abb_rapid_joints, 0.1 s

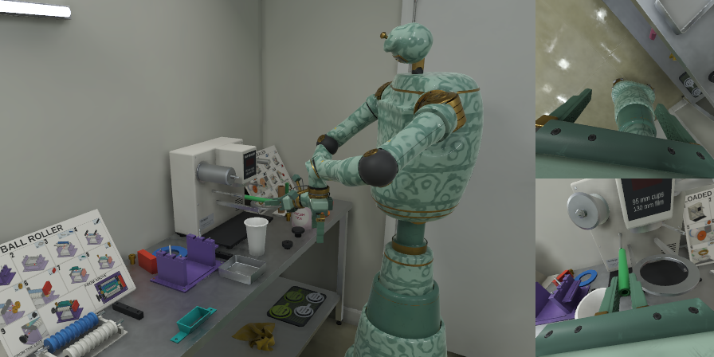R joints 53 16 -105 79 28 -123 -14, 516 -169 956, 83 -50 -24, -52 -86 0, 17. L joints 68 41 -94 111 93 -94 101, 370 168 973, 0 0 -100, 0 -100 0, 110. Torso joints 478. Base. Camera 556 1419 1520, -2 -96 -28, -100 2 -1
T_ROB_R: MoveAbsJ [53.2,15.6,-105.2,78.6,27.8,-123.3,-14.1], vmax, fine, tool0;
T_ROB_R: g_MoveTo 17.1;
T_ROB_L: MoveAbsJ [67.7,41.5,-94.2,111.1,93.2,-93.6,100.9], vmax, fine, tool0;
T_ROB_L: g_MoveTo 110.0;
Set_torso [477.9];
Set_base [0.0,0.0,0.0];

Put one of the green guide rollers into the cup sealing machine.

T_ROB_R: MoveAbsJ [53.7,15.5,-105.4,77.9,27.7,-122.4,-14.5], vmax, fine, tool0;
T_ROB_R: g_MoveTo 0.0;
Set_base [0.0,0.2,0.0];
